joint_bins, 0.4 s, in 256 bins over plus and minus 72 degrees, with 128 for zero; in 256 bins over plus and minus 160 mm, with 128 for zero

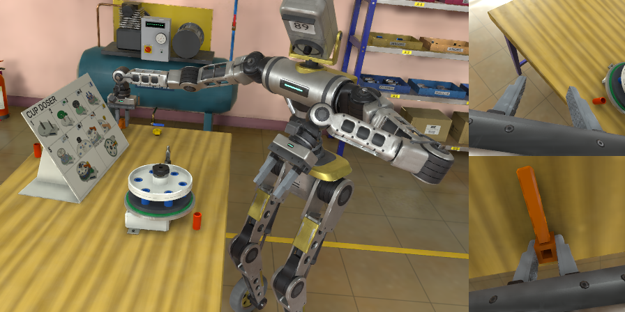R joints 33 63 1 32 -133 88 -97, 317 -714 20, 0 0 -100, 73 -68 0, 24. L joints 68 68 -57 127 -121 78 51, 479 260 241, 67 -6 -74, -8 -100 0, 60. Torso joints 424. Base. Camera 1194 853 761, -63 -64 -44, -74 67 9

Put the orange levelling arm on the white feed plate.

124 130 130 134 131 132 131 1 128 128 128 128 128 128 128 140 128 128 128 128
